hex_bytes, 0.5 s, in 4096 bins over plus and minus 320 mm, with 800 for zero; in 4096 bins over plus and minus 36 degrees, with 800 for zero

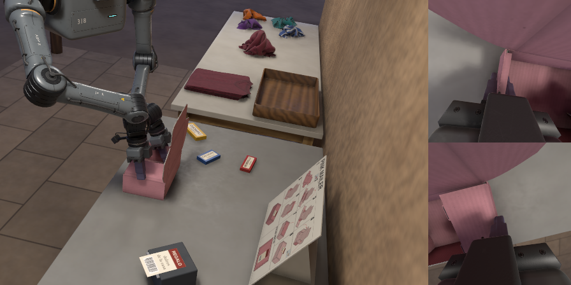R -148 921 1260, 16 98 -14, -23 -10 -97, 0. L -71 991 1490, 38 92 -7, -19 0 -98, 14. Base. Camera 1013, 6 51 86, 99 -12 0

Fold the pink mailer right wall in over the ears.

7F790F7BE6EC833800F2581F7867F58147B07AEF63800800800
